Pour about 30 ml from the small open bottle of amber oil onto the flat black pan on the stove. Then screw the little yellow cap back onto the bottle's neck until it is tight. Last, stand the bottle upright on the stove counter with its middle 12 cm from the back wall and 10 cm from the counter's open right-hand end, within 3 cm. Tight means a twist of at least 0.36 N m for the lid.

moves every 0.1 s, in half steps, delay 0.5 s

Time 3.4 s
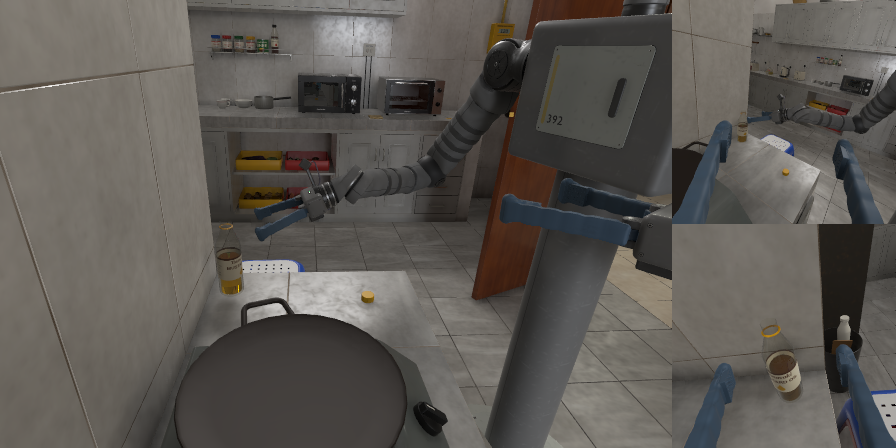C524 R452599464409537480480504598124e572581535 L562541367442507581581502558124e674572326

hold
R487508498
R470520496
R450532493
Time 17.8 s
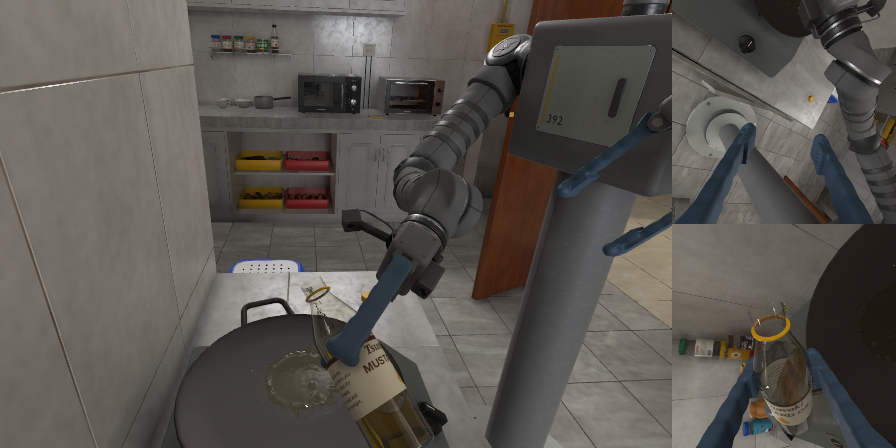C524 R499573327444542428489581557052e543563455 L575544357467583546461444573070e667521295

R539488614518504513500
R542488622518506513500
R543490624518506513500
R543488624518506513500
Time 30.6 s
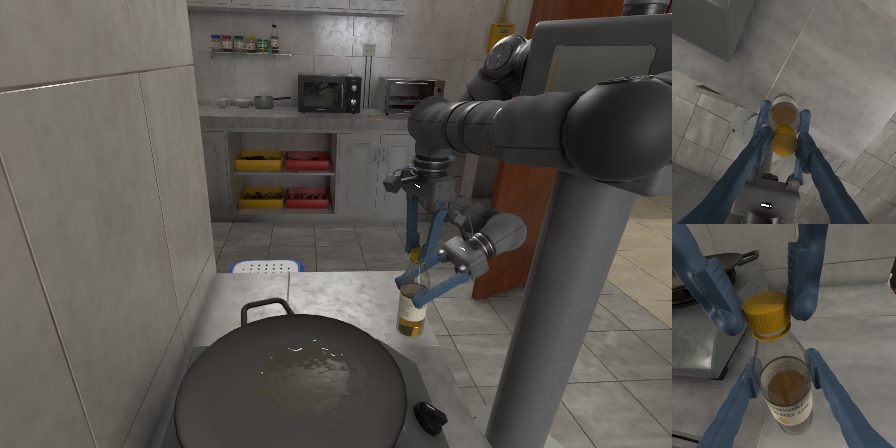C524 R538615421415542469466501594052e559582517 L543593423500600500459500591030e567515345

L500504500500638500500
L500504500500638500500
L500504500500636500500
L499504502500636500500
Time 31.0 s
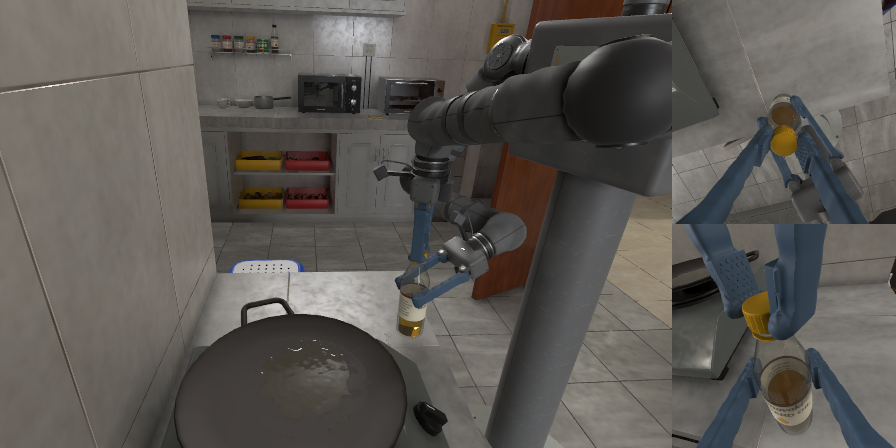C524 R538615421415542469466501594052e559582517 L543593423500600500548500588030e566507346

L499504502500634500500
R503498499 L500504500500630500500
L500504500500622500500
L500504500500610500500
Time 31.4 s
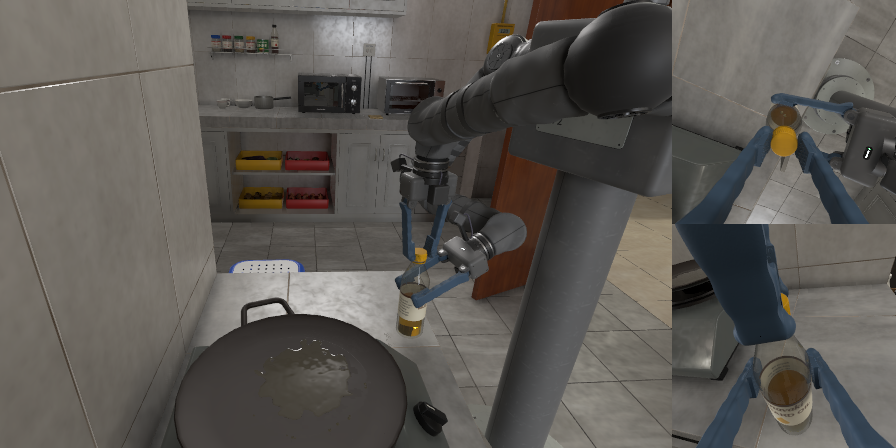C524 R538615421415542469466500594052e559582517 L543593423500600500597500524030e565500348

L499502502500596500500
L501502503500584500500
L501502503500578500500
L502502501500572500500
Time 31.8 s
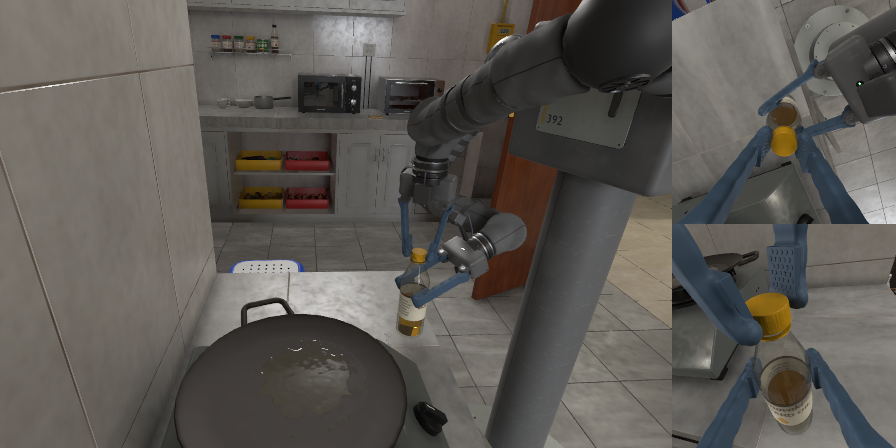C524 R538615421415542469466500594052e559582517 L542594423500600500585500448030e564494350

L500502500502566501500
L500502500502560501500
L500502500500554500500
R500498500 L499502502500536500500
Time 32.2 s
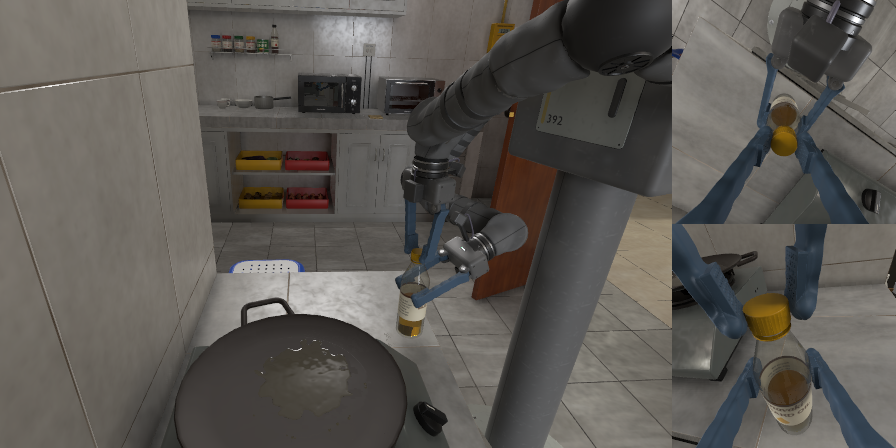C524 R538615421414542470467500594052e559582517 L542594423500600500545500411030e564490352

hold
L502502501500508500500
hold
hold
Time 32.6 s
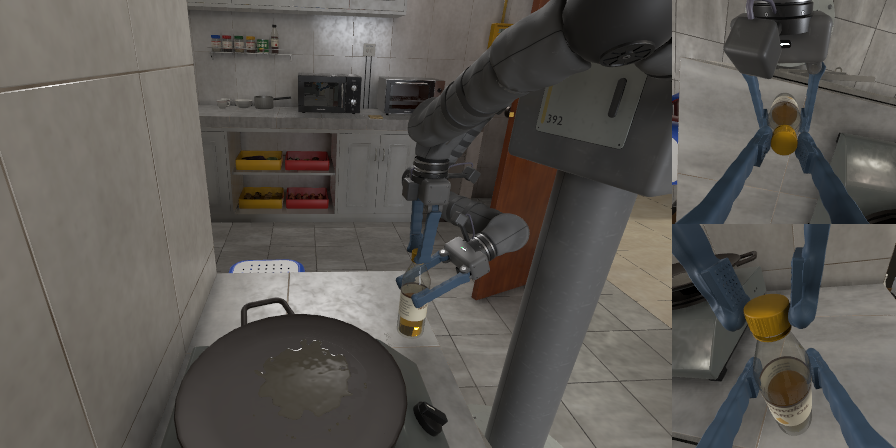C524 R538615421414542470467500594052e560583517 L542594423500600500509500400030e564488353

L502502501500504500530
hold
hold
hold
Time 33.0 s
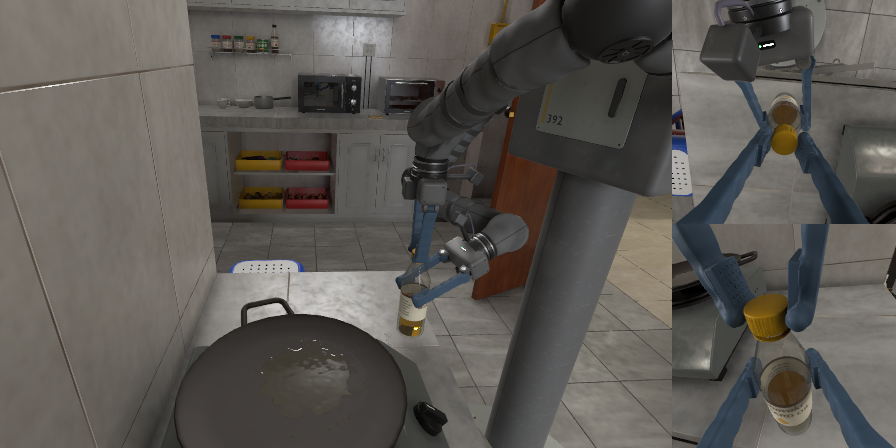C524 R538615421414542470467500594052e560583517 L542594423500600500499500400029e564487354

hold
hold
hold
hold
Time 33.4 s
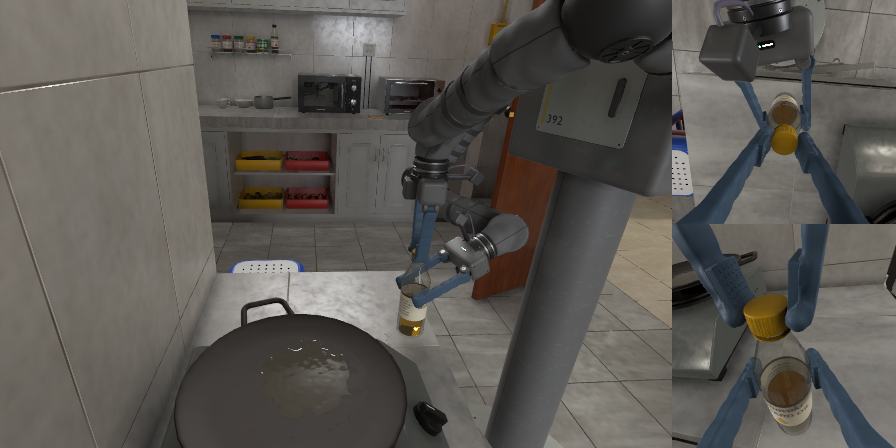C524 R538615421414542470467500594052e560583517 L542594423500600500498500400029e564487354

L499490497
L498472495
L494452486502500505500
L488436474504500511500
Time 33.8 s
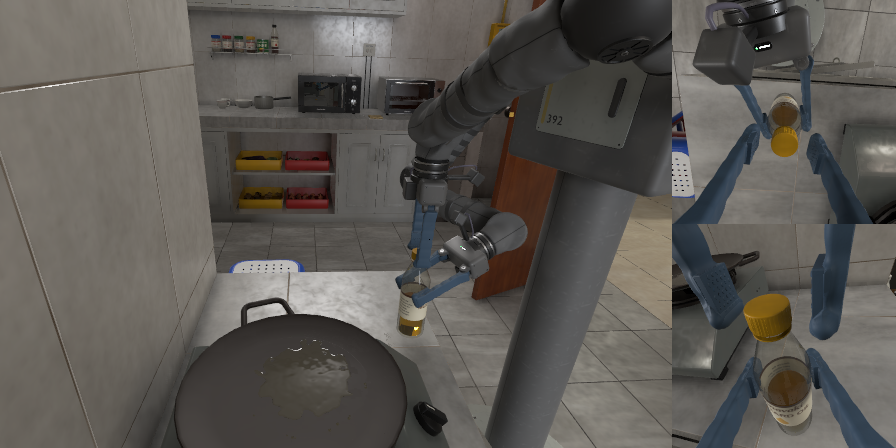C524 R538615421415542469465500594052e559582517 L543594424500600500497500400060e564487354

R492492503 L482430460507500517500
R476478508 L476430445509500522500
R451466518 L471434434509500527500
R426462528500502500500 L468436426510500530500e570470405
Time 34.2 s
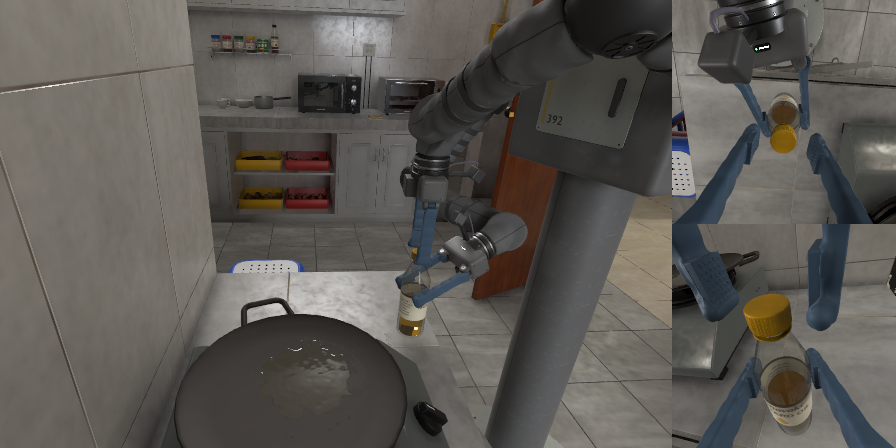C524 R538615421415542469466500594052e559582517 L542592423500600500497500400060e565486353

R404468535 L471444432511500528500
R393480540499504502500e439436546 L476456445509500522500
R387490542499504502500e442432545 L484472465506500514500
R384496545500506500500e447432543 L491486482
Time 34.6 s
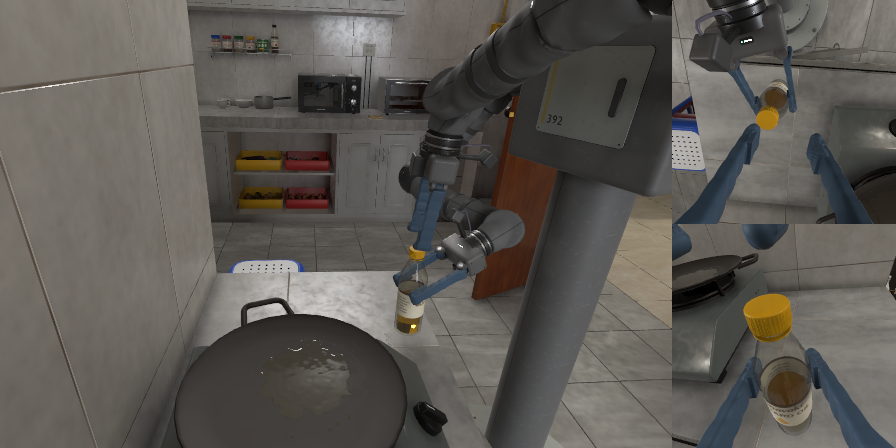C524 R536613422415543469465500594052e558581518 L539579415488599505497504400060e571478344

R384498545500506500500
R384498545500506500500
R384498545
R382498544500504500500
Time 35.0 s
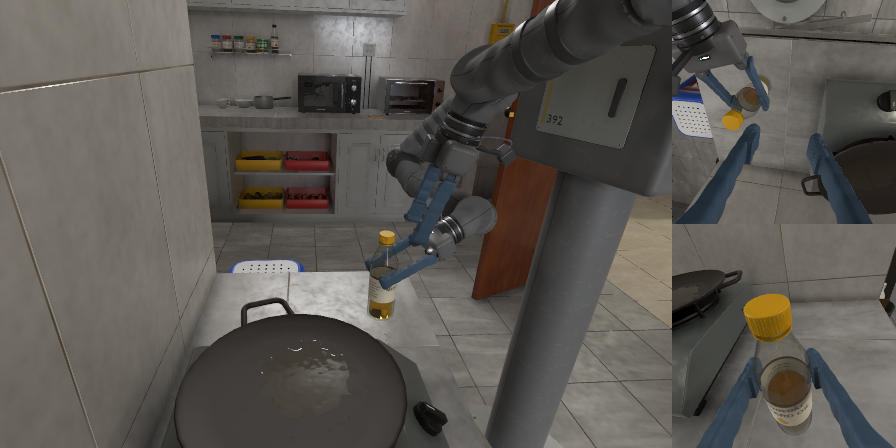C524 R519608428414542470467500594052e549573525 L534570404473596511495510401060e582474329

R384498545500504500500
R384498545500506500500
R384498545
R384498545503506499500e477454511
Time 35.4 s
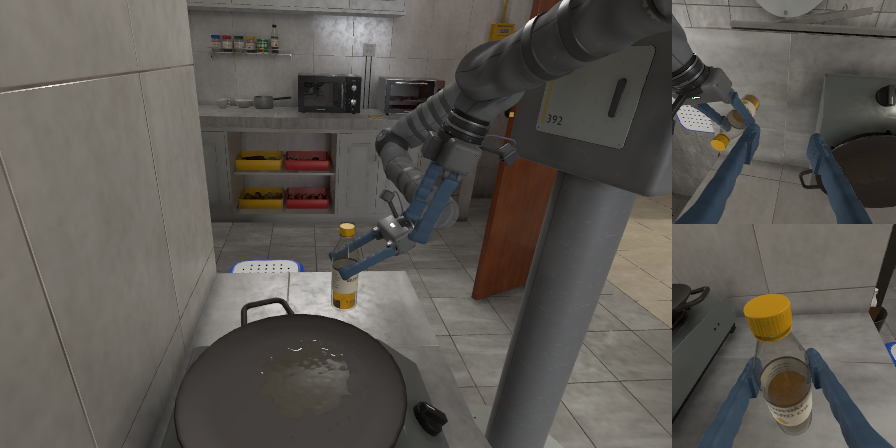C524 R499608436413542473470500595052e540561532 L533569403471595511495510401060e585473326

R386500544e477458506
R393502540500504500500e481466502
R405508538500504500500
R422514530
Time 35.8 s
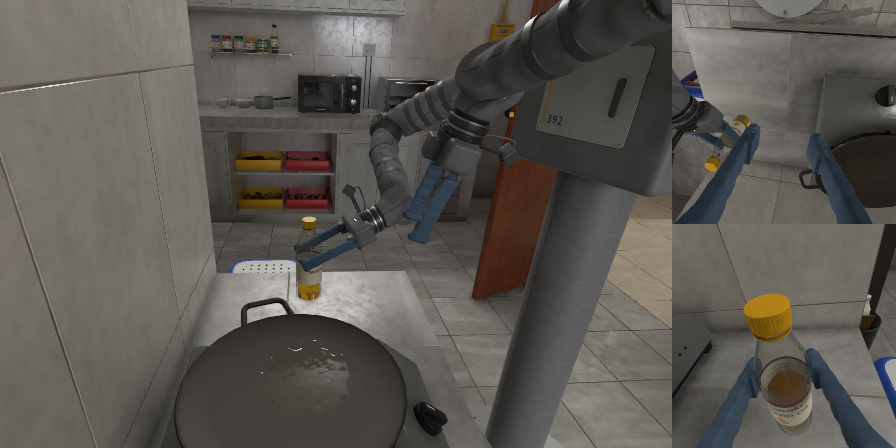C524 R478608444413542475473500596052e536551537 L533569403471595511495510401060e585473326

R441522524
R456528516
R470526512
R484520505
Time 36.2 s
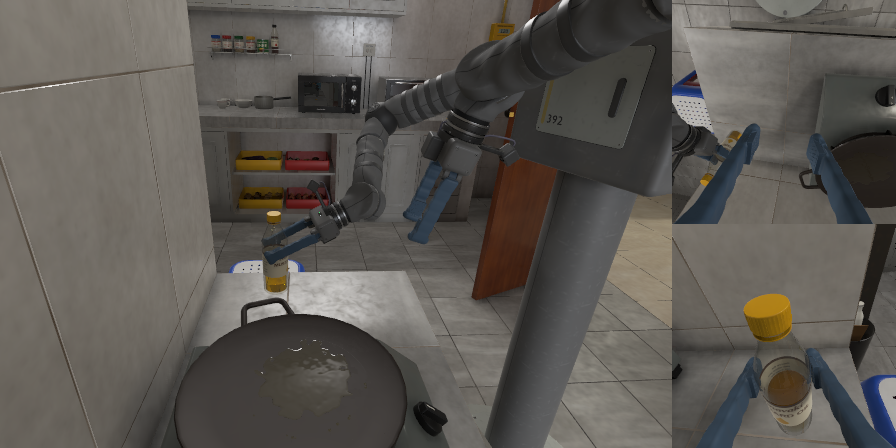C524 R458608451412542477475500597052e532544539 L533569403471595511495510401060e585473326

R494514504
hold
hold
hold
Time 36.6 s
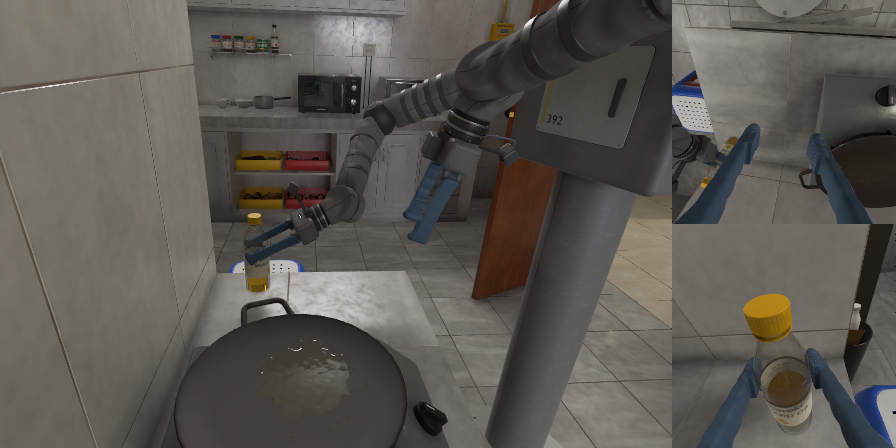C524 R447612455412542478476500597052e531543537 L533569403471595511495510401060e585473326

hold
R500500500500500500540
R500500500500500500540
R500500500500500500540
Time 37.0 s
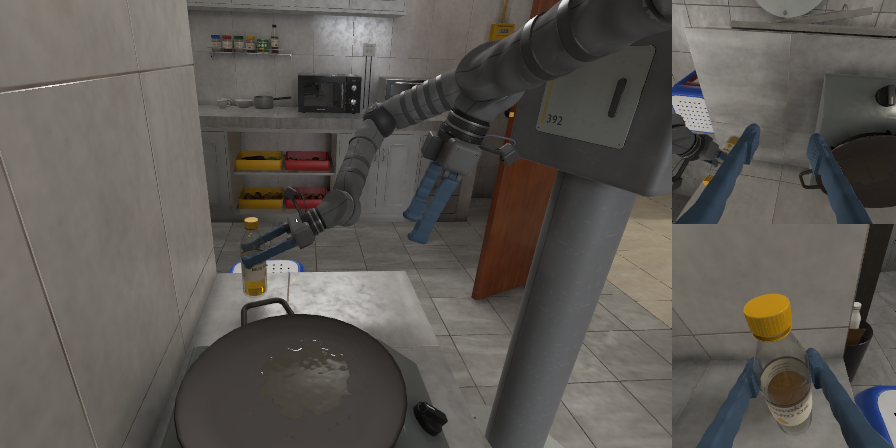C524 R446615456412542478476500597052e531545536 L533569403471595511495510401060e585473326

R500498500500500500540
R500498500500500500540
R500500500500500500540
R500500500500500500518
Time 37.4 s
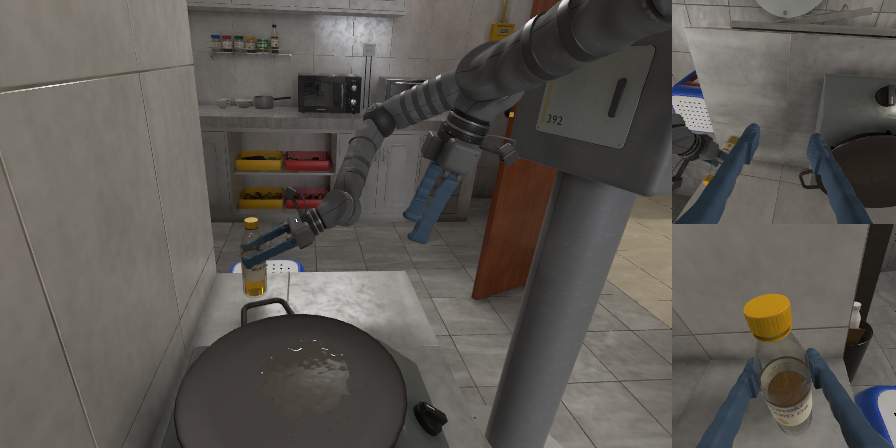C524 R446615456412542478476500597052e531545536 L533569403471595511495510401060e585473326

hold
hold
hold
R510496503
